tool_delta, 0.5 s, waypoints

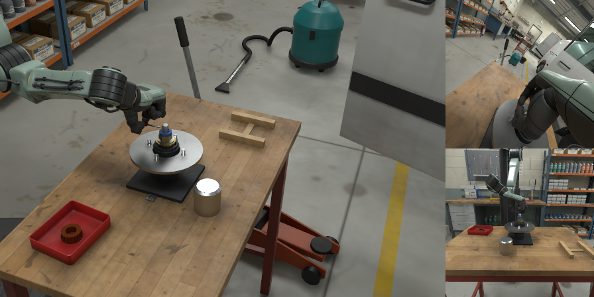R -170 745 1138, 7 98 20, 43 -21 88, 0, tips 22 42 128, 25 65 131, 8 54 76, -14 51 68. Base. Camera 898, 2 58 81, 100 -4 0

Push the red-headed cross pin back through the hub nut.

R489501500t501505498i501494497m500500500r500500500 B500500500
